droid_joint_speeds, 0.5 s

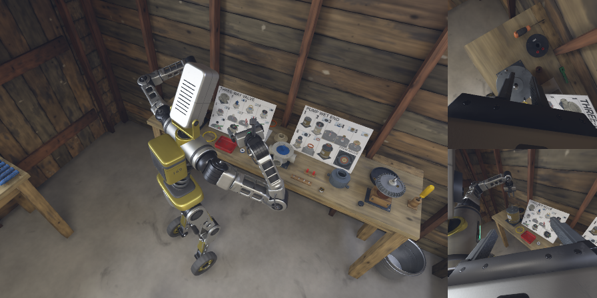R joints 58 48 20 139 -58 88 11, 237 -156 531, 34 89 -29, 94 -30 18, 110. L joints 122 87 -105 103 -107 103 82, 378 532 314, 12 36 -93, 95 -32 0, 32. Torso joints 463. Base. Camera -359 -796 1352, 41 53 -75, 80 -59 2

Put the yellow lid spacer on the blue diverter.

[0.00, 0.00, 0.00, 0.00, 0.00, 0.00, 0.00, 0.00, 0.00, 0.00, 0.00, 0.00, 0.00, 0.00, 0.00, 0.71, 0.000, 0.000, 0.000, 0.593]
